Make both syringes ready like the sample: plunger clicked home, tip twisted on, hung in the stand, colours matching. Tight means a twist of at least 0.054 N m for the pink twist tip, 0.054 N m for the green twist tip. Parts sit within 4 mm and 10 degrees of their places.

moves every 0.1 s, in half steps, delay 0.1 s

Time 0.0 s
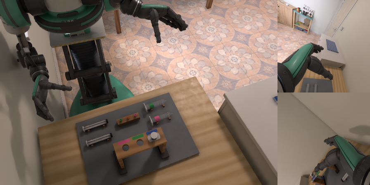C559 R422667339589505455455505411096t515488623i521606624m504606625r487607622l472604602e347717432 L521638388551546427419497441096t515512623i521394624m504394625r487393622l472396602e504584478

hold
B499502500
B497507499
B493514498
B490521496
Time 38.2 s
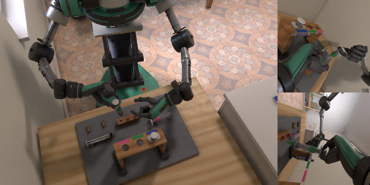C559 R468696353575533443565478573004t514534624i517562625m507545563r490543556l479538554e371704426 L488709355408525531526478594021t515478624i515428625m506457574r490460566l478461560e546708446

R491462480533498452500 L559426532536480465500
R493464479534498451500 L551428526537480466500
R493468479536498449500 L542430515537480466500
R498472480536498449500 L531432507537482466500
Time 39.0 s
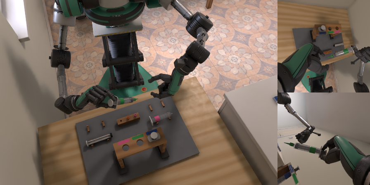C559 R467683345589500455524415546004t514534624i517562625m507545563r490543556l479538554e390717429 L505682361419553526479433571021t515478624i515428625m506457574r490460566l478461560e561680441

R514492488536498449500 L493456487526488474500
R514494488534498451500 L482470483521490481500
R513494490529498457500 L474484482512494489500
R512496492522498466500 L468496479
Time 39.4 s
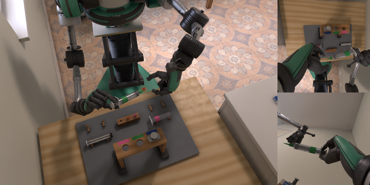C559 R469681343587481454491403523004t513534624i517562625m507545563r490543556l479538554e406724434 L504675358426561529462427556021t515478624i515428625m506457574r490460566l478461560e551666433

R507498495515500478500 L473500486501500498500
L483500492
hold
hold
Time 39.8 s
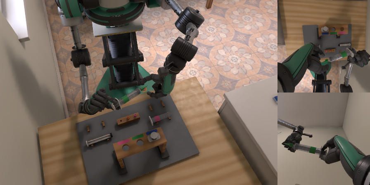C559 R470680341584474453479403515004t513534624i517562625m507545563r490543556l479538554e413726436 L499675355427562530460427555021t515478624i515428625m506457574r490460566l478461560e545663430

R502498501
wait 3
L499500502
hold
R502498501
hold
hold
R499498502
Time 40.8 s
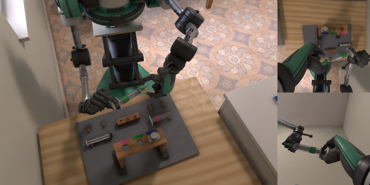C559 R470680342584474452479403515004t513534624i517562625m507545563r490543556l479538554e413726436 L499675355427562530460427555021t515478624i515428625m506457574r490460566l479461560e545663430

hold
L500500500499500502500t500498500i500502500
L501508506493498505500t500495500i500504500
L500518513489494507500i500504500
L498522516489494507500i500504500
L493518512492496507500t500497499i500504499
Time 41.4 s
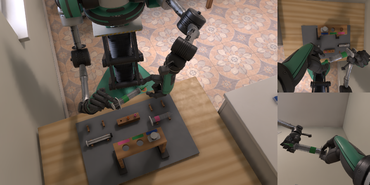C559 R470680342584474452479403515004t513534624i517562625m507545563r490543556l479538554e413726436 L499677356425561526461428557015t515474624i515431625m506457574r490460566l479461560e549667431

L488514508t500499500i500501500
L485512506499500502500t500496499i500504499r500500499
L488508503499500502500t501490498i501510498m500500497r500500497l500500498
Lt500501501i500500501m500500501r500499500l501500500
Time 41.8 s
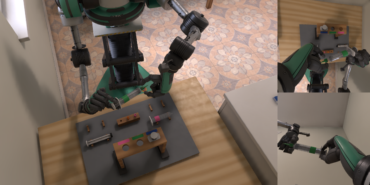C559 R470680342584474452479403515004t513534624i517562625m507545563r490543556l479538554e413726436 L497680358423560523462429559011t515471624i515434625m506457574r490460566l479461560e552672434

Lt500498500i500502500m500499500
L502498501t499506501i499495501m500500502r500500502l500500501
Lm500500501
Lt500504501
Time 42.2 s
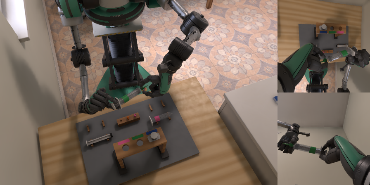C559 R470680342584474452479403515004t513534624i517562625m507545563r490543556l479538554e413726436 L496681358423559522463429560007t515469624i515437625m506456574r490459566l479461560e553673434

Lt500498500i500501500
Lt500495500i500504500
Lt500494500
Li500504500
